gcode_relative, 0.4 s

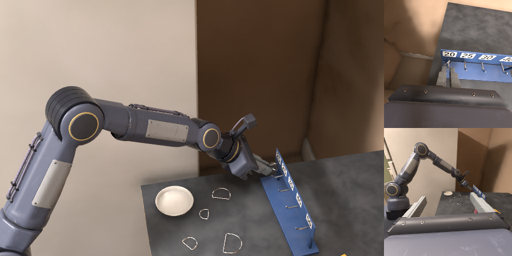R 447 -116 253, 0 100 -7, 100 1 8, 110. L 674 364 67, 71 1 -70, 1 -100 0, 8. Camera 282 -604 1232, 15 69 -70, 97 -23 -2

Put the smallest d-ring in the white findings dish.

T2 G91 G1 X6.5 Y0.6 Z0.0 A0.0 B0.0 C0.0 S8.9
